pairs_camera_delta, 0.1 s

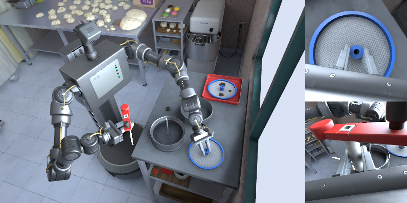R -112 104 996, 77 -38 51, 64 53 -56, 23. L 293 271 1122, 33 91 24, -90 38 -21, 27. Camera 1066, -11 -66 -74

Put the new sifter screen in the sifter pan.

R: position x=+0 y=+0 z=+0 grip=-12 | L: position x=+0 y=-2 z=-3 grip=-11
